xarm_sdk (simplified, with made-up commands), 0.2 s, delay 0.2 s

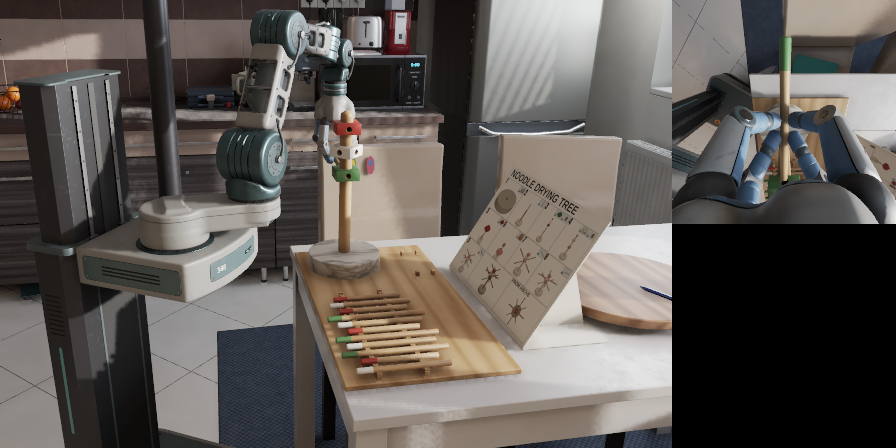R 196 511 1011, 0 0 -100, 98 -22 0, 17, tips 0 -18 157, 19 0 157, 0 19 157, -18 0 157. Base. Camera 817 -1087 1439, -34 88 -34, 93 36 1
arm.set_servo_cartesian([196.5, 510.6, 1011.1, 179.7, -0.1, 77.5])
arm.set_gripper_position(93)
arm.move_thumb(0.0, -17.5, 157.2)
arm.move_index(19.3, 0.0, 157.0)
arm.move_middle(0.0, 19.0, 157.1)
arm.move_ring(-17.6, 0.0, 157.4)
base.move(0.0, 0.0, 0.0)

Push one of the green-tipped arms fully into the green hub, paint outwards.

arm.set_servo_cartesian([198.6, 507.9, 1011.4, 179.9, -0.1, 77.8])
arm.set_gripper_position(13)
arm.move_thumb(0.0, -12.1, 154.9)
arm.move_index(10.0, 0.0, 152.8)
arm.move_middle(0.0, 8.8, 152.1)
arm.move_ring(-7.4, 0.0, 152.9)
base.move(0.0, 0.2, 0.0)
